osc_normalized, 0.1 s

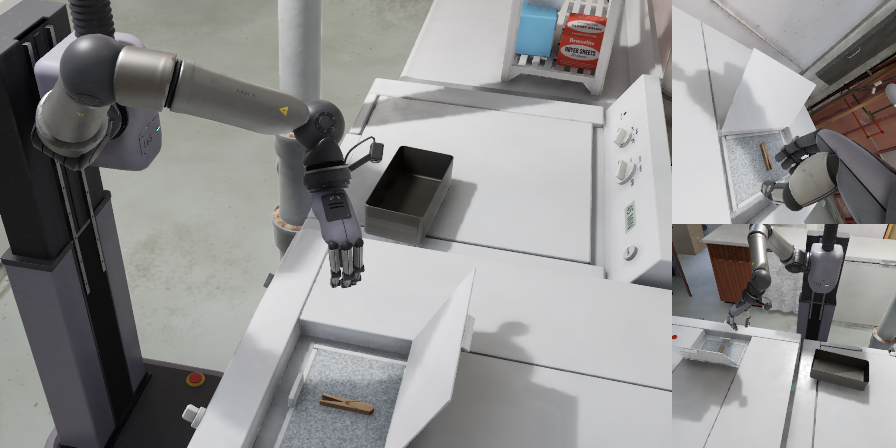R 550 -314 157, 0 0 -100, 48 -88 0, 26, tips 13 20 104, 18 59 105, 3 59 105, -10 60 102. Camera 717 -1142 873, -17 78 -60, 98 22 1

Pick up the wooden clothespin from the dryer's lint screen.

[0.004, -0.097, -0.064, -0.005, -0.001, -0.111, 0.34, 0.000, 0.000, 0.000, 0.000, 0.000, 0.000, 0.000, 0.000, 0.000, 0.000, 0.000, 0.000]
